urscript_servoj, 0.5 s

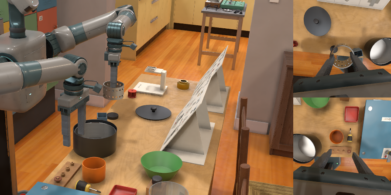R joints 130 64 -117 134 -72 85 -105, 419 -319 176, 0 1 -100, -17 -99 -1, 86. L joints 113 45 -94 134 -70 88 -81, 419 180 191, 0 0 -100, 20 -98 0, 65. Torso joints 612. Base. Camera 879 -1509 846, -16 91 -37, 98 20 6
servoj([2.2638, 1.1117, -2.0443, 2.3329, -1.2511, 1.4855, -1.8334]) # right
rq_move(83) # right
servoj([1.9662, 0.7817, -1.6352, 2.3338, -1.2234, 1.5309, -1.4062]) # left
rq_move(125) # left
set_torso([0.612])
set_base([0.000, 0.000, 0.0000])

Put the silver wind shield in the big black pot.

servoj([2.2631, 1.1015, -2.0428, 2.3327, -1.2488, 1.4832, -1.8255]) # right
servoj([1.9645, 0.7912, -1.6355, 2.3343, -1.2248, 1.5314, -1.4147]) # left
rq_move(117) # left
set_base([-0.012, -0.060, -0.0056])
